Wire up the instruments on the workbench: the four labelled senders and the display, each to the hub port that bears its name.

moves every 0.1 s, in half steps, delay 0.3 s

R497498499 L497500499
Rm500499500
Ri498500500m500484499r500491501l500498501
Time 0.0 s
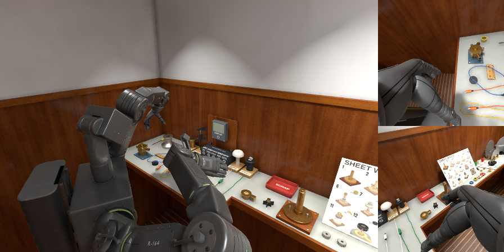C521 R519606411510563577598504483081t513490603i518589604m503590605r489590602l476588586e510584309 L451604520524595520597478487081t513510603i518411604m503410605r489410602l476412586e446551434

Ri496500500m500463488r500464495l502480506
Ri496500500m501454468r502447472l505455497
Ri497500500m502466464r502458456l506449473
Rm501485474r502482464l503469461
Rl502491469
Rm500499494l500500489
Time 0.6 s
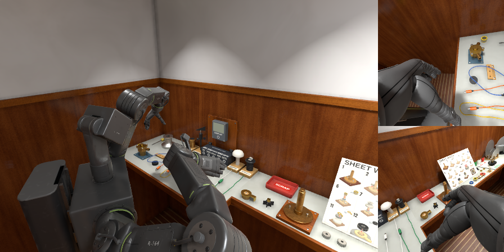C521 R519606411510563577598504483063t513490603i514589604m504540576r491536576l481541582e510584309 L451604520524595520597478487081t513510603i518411604m503410605r489410602l476412586e446551434

Rr500500496l501500496
R497498499r500500498 L497496499
R497490499r500500498l500501498e501492502 L497490499e501492502
R497480499r500500499e501480502 L497480499e501480502
R497468499e501468502 L497468499e501468502
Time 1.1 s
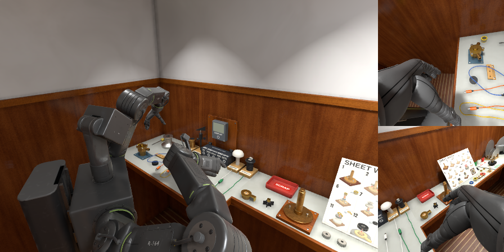C521 R519606411510563577598504483061t513489603i513589604m505536563r491533557l482532551e510584309 L451604520524595520597478487081t513510603i518411604m503410605r489410602l476412586e446551434

R497458499e501458502 L497458499e501458502
R497448499e500452500 L497448499e501452502
R497438499e498446501 L497438499e501448502
R497436499e498446501 L497436499e501448502
R497440499e500448500 L497440499e501448502
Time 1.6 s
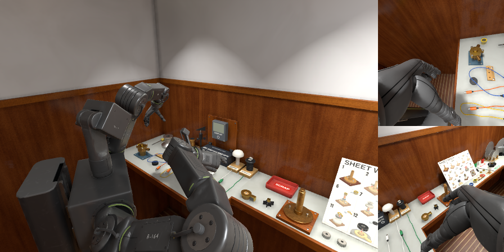C521 R519598411510563577598504483061t513489603i513589604m505536563r492533556l482533550e510577309 L451597520524595520597478487081t513510603i518411604m503410605r489410602l476412586e445545434

R498446501e501448502 L497446499e501448502
R498448501e501448502 L498448501e501448502
R498448501e500448500 L498448501e501448502
R497448499e500450500 L497450499e501450502
R497448499e500450500 L497448499e503450501
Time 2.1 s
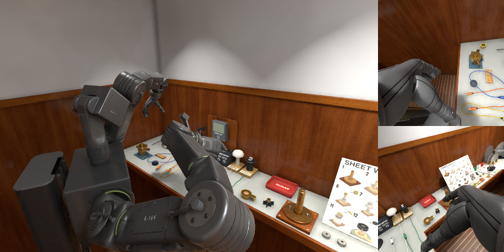C521 R519587411510563577599504483061t513489603i513589604m505536563r492533556l482533550e510567309 L451585520524595520597478487081t513510603i518411604m503410605r489410602l476412586e445535434

R497448499e502452499 L497450499e503450501
R497446499e500450500 L497446499e501450502
R497448499e500452500 L497450499e501450502
R497450499e500452500 L497450499e501450502
R497452499e503452501 L497452499e503450501
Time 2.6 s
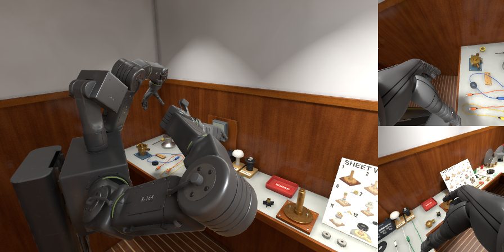C521 R519574411510563577599504483061t513489603i513589604m505536563r492533556l482533550e510554309 L451573520524595520597478487081t513510603i518411604m503410605r489410602l476412586e445522434

R497450499e503450501 L497450499e503450501
R497448499e500450500 L497448499e503448501
R497446499e500448500 L497446499e501448502
R497448499e500448500 L497448499e501448502
R497446499e500448500 L497446499e501448502
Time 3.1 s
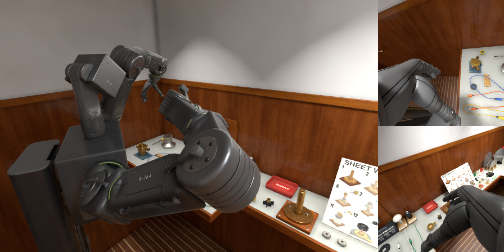C521 R519565411510563577598504483061t513489603i513589604m505536563r492533556l482533550e510545309 L451563520524595520597478487081t513510603i518411604m503410605r489410602l476412586e445513434

R497448499e501450502 L497450499e503448501
R497446499e501450502 L497448499e501448502
R497448499e501450502 L497448499e501450502
R497448499e500450500 L497448499e501450502
R497450499e500450500 L497450499e503450501
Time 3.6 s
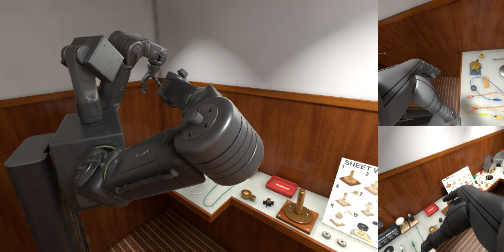C521 R519553411510563577598504483061t513489603i513589604m505536563r492533556l482533550e510534309 L451552520524595520597478487081t513510603i518411604m503410605r489410602l476412586e445502434

R497456499e503452501 L497458499e504450502
R497466499e503458501 L497466499e504456502
R497478499e503472501 L497478499e504470502
L497488499
hold
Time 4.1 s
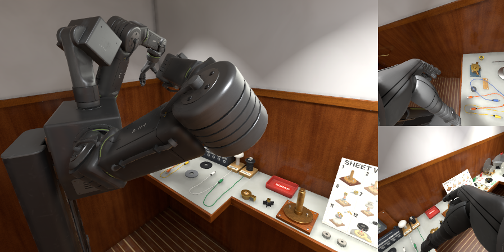C521 R520542411510563577598504483061t513489603i513589604m505536563r492533556l482533550e510521309 L451541520524595520597478487081t513510603i518411604m503410605r489410602l476412586e445489434

hold
hold
R493500504502498503500
R487506513505496511500
R478516529511490524500
R466526543518486538500
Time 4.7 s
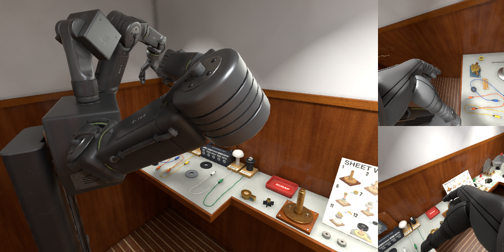C521 R519541411510563577599505484061t513489603i513589604m505536563r492533556l482533550e510519309 L451539520524595520597478487081t513510603i518411604m503410605r489410602l476412586e446487434

R453532557523482554500
R439532568530480571500
R427528579538478588500e536546534
R418516582544478605500
R418498582549482623500
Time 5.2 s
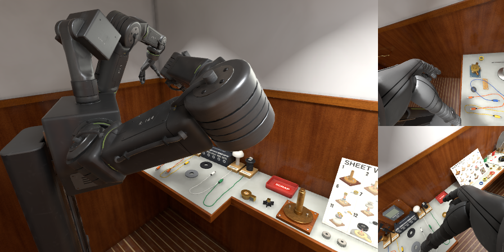C521 R513546419488554583595531494061t513489603i513589604m505536563r492533556l482533550e514522312 L451539520524595520597478487081t513510603i518411604m503410605r489410602l476412586e446487434

R424476581553486640500
R440456577554490656500
R457440566551492667500
R469434551546490670500e527636559 Le501500502
R481432534544486670500e513652563
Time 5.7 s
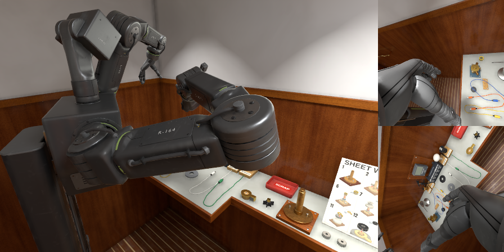C521 R494543439454485588527592529061t513489603i513589604m505536563r492533556l482533550e524540323 L451539520524595520597478487081t513510603i518411604m503410605r489410602l476412586e446487434

R500434514542480671500
R531438496541478674500e477682560
R568452480544476677500e455690556
R606476465550476680500e432690549
R638510448557476680500e407688544
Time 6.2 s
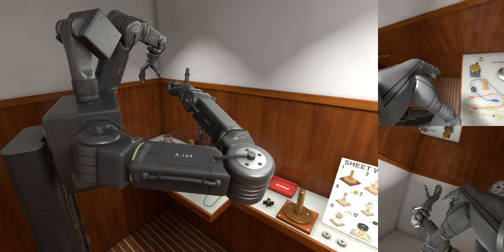C521 R492528446501431572430551550061t513489603i513589604m505536563r492533556l482533550e528563333 L451539520524595520597478487081t513510603i518411604m503410605r489410602l476412586e445486434

R661552431564480678500e385678536
R671596418569488672500e367664527
R669642404575498666500e353644519
R654682392577510658500e342622514
R628714381577520648500e337602510
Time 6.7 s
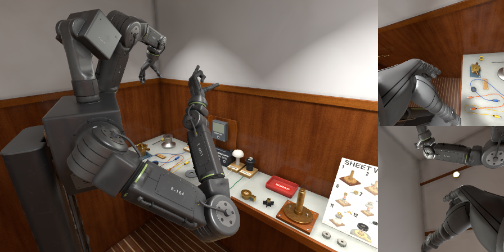C521 R522529437573461556438428530061t513489603i513589604m505536563r492533556l482533550e514601342 L451539520524595519597478487081t513510603i518411604m503410605r489410602l476412586e445487434

R595736374575530637500e337580506
R559748371572540625500e342560503
R527750370567548614500e351542499
R498742372562552603500e365528497
R475726378559554591500e380516495
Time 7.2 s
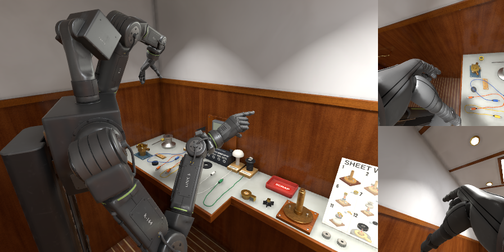C521 R552579410583533545548417471061t513489603i513589604m505536563r492533556l482533550e475629343 L451539520524595519597478487081t513510603i518411604m503410605r489410602l476412586e445487434

R458702389551554579500e395506492
R450674401543550565500e414500492
R448638417531544551500e431496493
R453602435522536538500e449498495
R464564456514526525500e467498497
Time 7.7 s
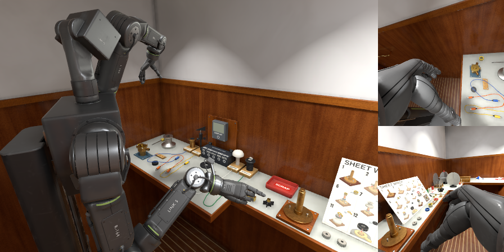C521 R549624387567563539565475428061t513489603i513589604m505536563r492533556l482533550e453633342 L451539520524595520597478487081t513510603i518411604m503410605r489410602l476412586e446487434

R480534477e484500501
hold
hold
hold
hold
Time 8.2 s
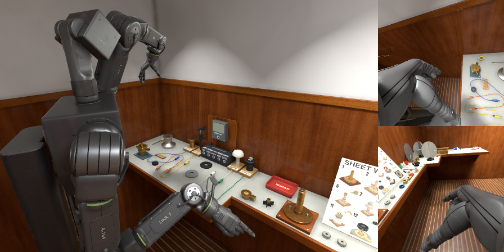C521 R541642376560572536552500414061t513489603i513589604m505536563r492533556l482533550e442632340 L451539520524595520597478487081t513510603i518411604m503410605r489410602l476412586e446487434

hold
R496498498
hold
R496498498
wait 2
L482526516498492511500e500498533
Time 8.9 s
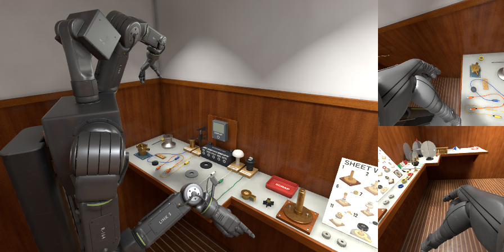C521 R541642376560572536552500414061t513489603i513589604m505536563r492533556l482533550e441632340 L451539520524595520597478487081t513510603i518411604m503410605r489410602l476412586e446487434

L468554535494486523500e499498568
L453574549492480532500e500500595
L444578553492478536500e500508603
L437572550495478539500e502516599
L434566541497480540500e527532582
L429554534497480540500e560550563
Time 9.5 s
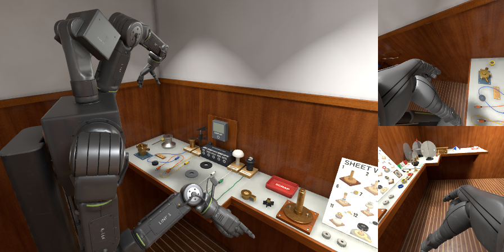C521 R541642375560572536552500414061t513489603i513589604m505536563r492533556l482533550e441632340 L446548526510598517600491496081t513510603i518411604m503410605r489410602l476412586e445486443

L428546528500482540500e576562551
L428536525501482542500
L429530523501484542500
L428522521502484544500
L427514519504486543500
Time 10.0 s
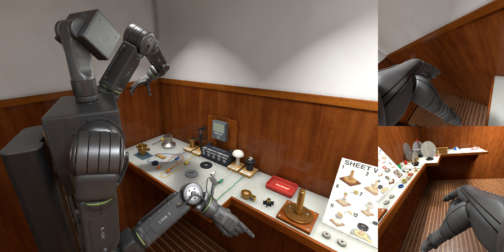C521 R541642376560572536552500414061t513489603i513589604m505536563r492533556l482533550e441632340 L430561535478596514597521511081t513510603i518411604m503410605r489410602l476412586e453494460

L429506515504488543500
L434498512505490544500
L441490508505490544500
L445482507505492544500e525556531
L451476506505492544500
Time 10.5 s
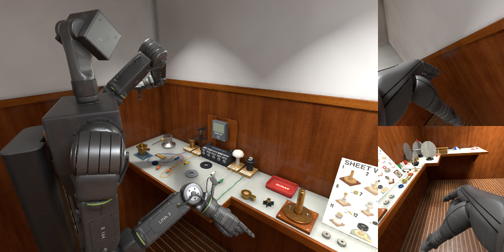C521 R541642376560572536552500414061t513489603i513589604m505536563r492533556l482533550e441632340 L413565540447584511584550522081t513510603i518411604m503410605r489410602l476412586e463507470

L456470505506494546500
L462466503508496545500e531570518
L468462502508498545500e534576511
L477458501508498545500e532578508
L484456498506498546500e530584506
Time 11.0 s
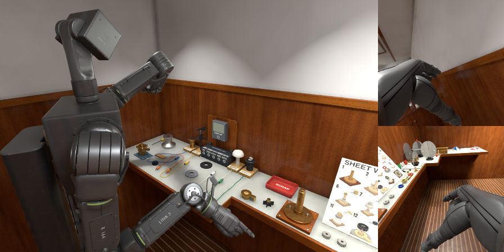C521 R541642376560572536552500414061t513489603i513589604m505536563r492533556l482533550e441632340 L402560542421561510561574528081t513510603i518411604m503410605r489410602l476412586e469519477

L492454498506500546500e528588503
L499452498506502546500e528594499
L508452497508504545500e524596494
L517452496507504543500e519596492
L526454495507504543500e515598490
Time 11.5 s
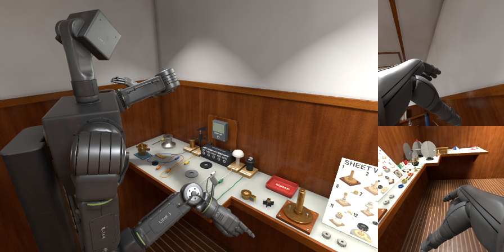C521 R541642376560572536552500414061t513489603i513589604m505536563r492533556l482533550e441632340 L397550543406531511533588533081t513510603i518411604m503410605r489410602l476412586e475536479

L533454493508506545500e508602490
L539458491508508545500e505600485
L548462490508510545500e500600481
L554466488505510544500e496596476
L562470486505510544500e489598476
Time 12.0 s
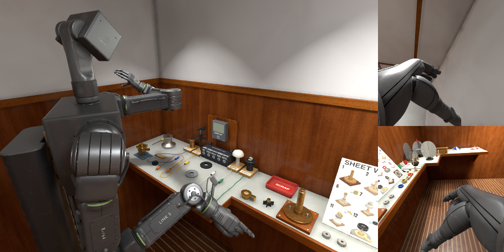C521 R541642376560572535552500414061t513489603i513589604m505536563r492533556l482533550e441633340 L402539543401498516504593537081t513510603i518411604m503410605r489410602l476412586e479557477

L567476482507512543500e485596474
L572482479507514543500e477602472
L578488478507516543500e468606469
L583494474506516542500e458610465
L585502469506518542500e450608463
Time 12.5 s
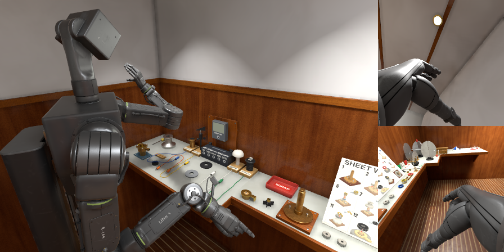C521 R541642376560572535552500414061t513489603i513589604m505536563r492533556l482533550e441632340 L415531541409465523477588542081t513510603i518411604m503410605r489410602l476412586e478578472

L587508465506518542500e442606462
L591516460505520540500e430604462
L592522454505522540500e418602463
L593530449503524538500e406598461
L589536442502526539500e397590462
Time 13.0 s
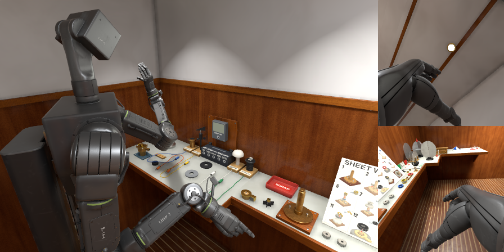C521 R541642376560572535552500414061t513489603i513589604m505536563r492533556l482533550e441632340 L435530535428439532458576550081t513510603i518411604m503410605r489410602l476412586e470601464

L587544436501528538500e389580465
L585548428501528535500e383570467
L579552420500530533500e380558470
L575556413499532532500e377548473
L566558407498534530500e375538476
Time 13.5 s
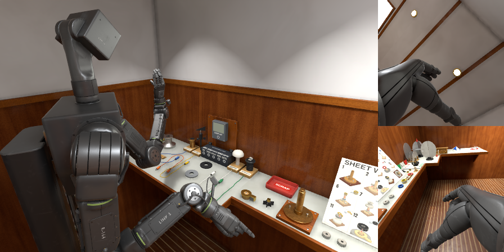C521 R541642376560572535552500414061t513489603i513589604m505536563r492533556l482533550e441632340 L456537524455421543449562560081t513510603i518411604m503410605r489410602l476412586e450621456

L560558401496534527500e375528484
L549558396495534525500e377518487
L542556392492536524500e380508492
L531554387490538521500e384500497
L522548383487538520500e390492503
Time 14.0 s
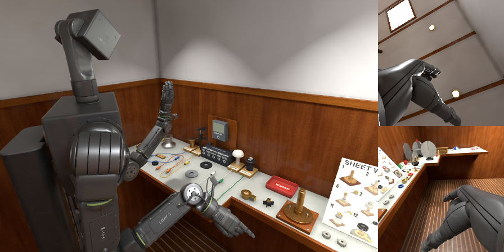C521 R541642376560572536552500414061t513489603i513589604m505536563r492533556l482533550e441632340 L474551503488416553453552571081t513510603i518411604m503410605r489410602l476412586e419632448

L511542381485538517500e397486507
L504536381484538515500e407482508
L493526383482538512500e418480506
L485518393479536509500e431480500
L485508426484524505500e454486499
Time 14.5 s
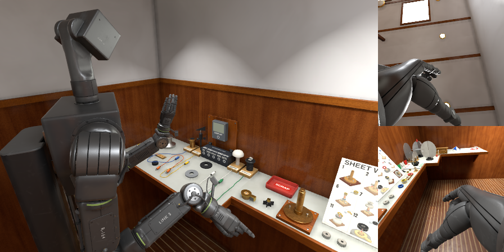C521 R541642376560572536552500414061t513489603i513589604m505536563r492533556l482533550e441632340 L480562480513422561465554577081t513510603i518411604m503410605r489410602l476412586e399632447

Le479492501
hold
L500498500
hold
hold
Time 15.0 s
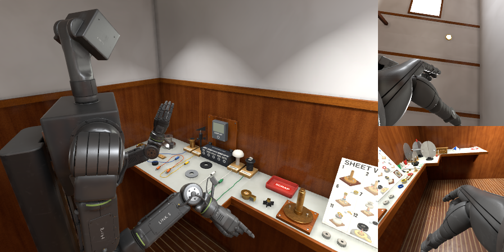C521 R541642375560572536552500414061t513489603i513589604m505536563r492533556l482533550e441632340 L478565464530431566476562575081t513510603i518411604m503410605r489410602l476412586e386628446

B501504503
B503512508
B505521514
B506529519
B508537525
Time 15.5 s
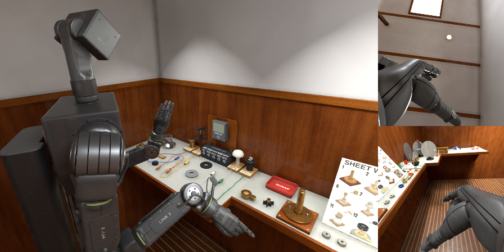C521 R541642377559572536552500415061t513489603i513589604m505536563r492533556l482533550e441632341 L478565464529430566476561576081t513510603i518411604m503410605r489410602l476412586e386628447

B509544530
B510551534
B511556537
B512561540
B512564543
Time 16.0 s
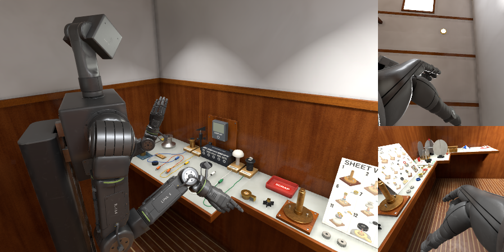C521 R537642411555572542560500420061t513489603i513589604m505536563r492533556l482533550e441632365 L466565492523430568469561573081t513510603i518411604m503410605r489410602l476412586e375628465

B513567545
B513568546
B513568545
B513566544
B513564543
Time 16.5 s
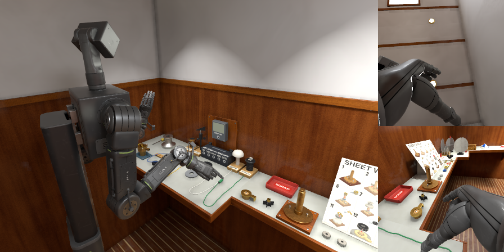C521 R525642457549572549571500429061t513489603i513589604m505536563r492533556l482533550e438632395 L443565528513431571459561568081t513510603i518411604m503410605r489410602l476412586e360628486

B512561541
B511557538
B510551534
R501498494501500502500 B509545530
B508537525
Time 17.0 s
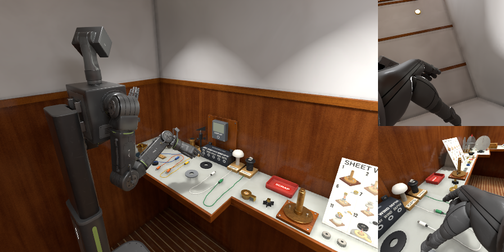C521 R504642507541572556581499441061t513489603i513589604m505536563r492533556l482533550e428632432 L412565564502431572449561560081t513510603i518411604m503410605r489410602l476412586e336628510

R503500493 B506529520
B505521515
B503513509
hold
hold
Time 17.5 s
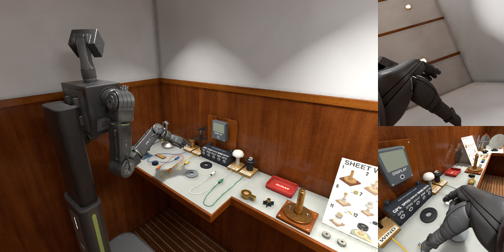C521 R488642535535572560586500449061t513489603i513589604m505536563r492533556l482533550e418632455 L391566584495431572444561555081t513510603i518411604m503410605r489410602l476412586e319628523

hold
hold
hold
hold
hold
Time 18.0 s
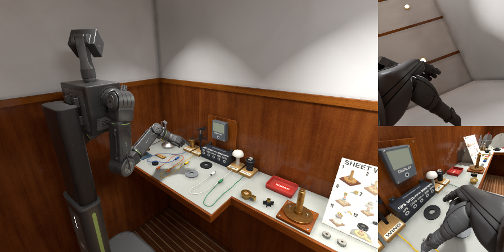C521 R486642537534572560587500450061t513489603i513589604m505536563r492533556l482533550e416632459 L389565584494430572443561555081t513510603i518411604m503410605r489410602l476412586e317628525

hold
hold
R499512498498502501500t500504501i500497501
R496528501498506501500t500509501i500491501
R492540503497508502500t500511501i500489501e501500504
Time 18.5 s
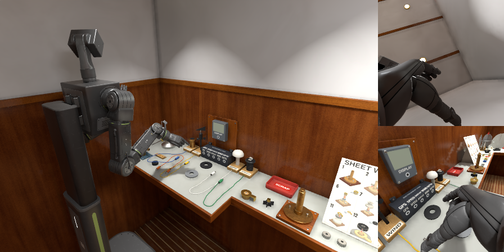C521 R486642538534572560587500450061t513489603i513589604m505536563r492533556l482533550e416632459 L389565585494431572443561555081t513510603i518411604m503410605r489410602l476412586e317628525

R491546504495510503500t500513500i500487500e503500505
R492550503493512504500t500512500i500488500e504502509
R492554503493512504500t500512500i500487500e506502513
R492554503493514504500t500513500i500488500e505502516
R493554504493514504500t500511500i500490500e513502516
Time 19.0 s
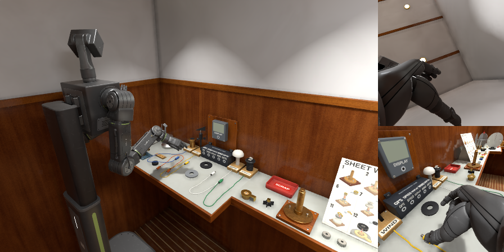C521 R485650538537574556583500445036t513506605i513572605m505536563r492533556l482533550e416632460 L389565585494431572443561555081t513510603i518411604m503410605r489410602l476412586e317628525

R496554505493514504500t500508500i500495500e513502520
R497554507494512506500t500502500i500497500e519502521
R500550507494512506500t500502499i500496499m500500499e516502525
R503546508496512505500t501515496i502483496m500500498r500500498l500500499e515500526
R505542508495510503500t500504499i500496499m500501500r500500499l501500500e519500526
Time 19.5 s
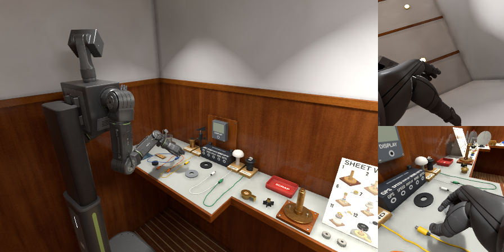C521 R484661539539578549578500437016t513520605i513560605m505536563r492533556l482533550e418633463 L389565585494431572443561555081t513510603i518411604m503410605r489410602l476412586e317628525

R505538508495510503500t501512497i501490497m500500499r500501498l500500499e519500526
R508534509497508502500t499493502i498509502m500500501r500500501l500500501e522500524
R508530509497506502500r500500501e522500519
Rt499491502i499509502
R503508501
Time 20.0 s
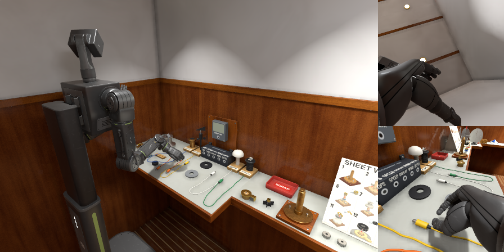C521 R485672542541581542572500431001t513530602i514549603m505536561r492534555l482533549e423633469 L389565585494431572443561555081t513510603i518411604m503410605r489410602l476412586e317628525

hold
hold
hold
R511518510
R521536522
R524546525
